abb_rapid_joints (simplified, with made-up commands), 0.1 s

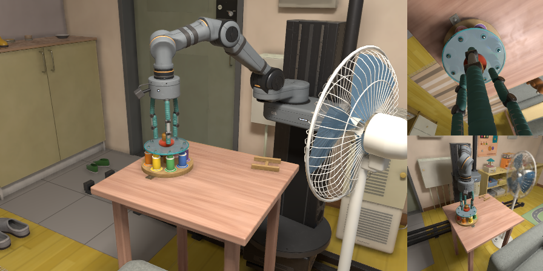R joints 12 2 42 62 -27 90 113, 652 -148 112, 0 0 -100, -43 90 0, 60. Torso joints 627. Base. Camera 1428 682 550, -71 -61 -36, -65 76 0
MoveAbsJ [12.3,2.2,42.4,62.1,-26.8,90.2,113.4], v10, fine, tool0;
g_MoveTo 59.8;
Set_torso [626.8];
Set_base [0.0,0.0,0.0];

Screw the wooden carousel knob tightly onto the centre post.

MoveAbsJ [12.3,2.2,42.3,61.8,-27.0,90.7,113.2], v20, fine, tool0;
Set_base [0.0,0.1,0.0];
